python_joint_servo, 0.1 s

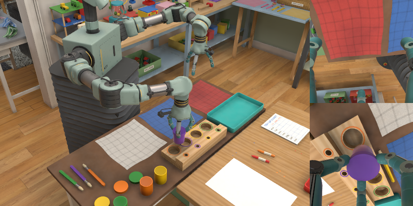R joints 97 35 -98 80 -117 106 90, 580 -228 123, 0 0 -100, -19 98 0, 52, tips 0 -31 146, 31 19 146, -29 17 146. L joints 105 41 -94 94 -117 116 -76, 520 232 202, 0 0 -100, 0 -100 0, 142, tips 0 82 147, 71 -41 147, -71 -41 147. Torso joints 260. Base. Camera 886 -1200 1009, -32 74 -59, 92 39 -1
right.servo_j([1.700, 0.606, -1.713, 1.389, -2.038, 1.842, 1.568])
right.gripper.move(0.052)
right.move_thumb(0.000, -0.031, 0.146)
right.move_index(0.031, 0.019, 0.146)
right.move_middle(-0.029, 0.017, 0.146)
left.servo_j([1.839, 0.721, -1.648, 1.644, -2.044, 2.032, -1.325])
left.gripper.move(0.142)
left.move_thumb(0.000, 0.082, 0.147)
left.move_index(0.071, -0.041, 0.147)
left.move_middle(-0.071, -0.041, 0.147)
torso.move(0.260)
base.move(0.000, 0.000, 0.000)

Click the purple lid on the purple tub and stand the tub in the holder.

right.servo_j([1.701, 0.606, -1.713, 1.390, -2.038, 1.843, 1.568])
right.gripper.move(0.037)
right.move_thumb(0.001, -0.009, 0.137)
right.move_index(-0.001, 0.002, 0.130)
right.move_middle(0.000, 0.002, 0.131)
left.servo_j([1.839, 0.722, -1.648, 1.645, -2.043, 2.032, -1.325])
base.move(0.004, 0.008, 0.000)
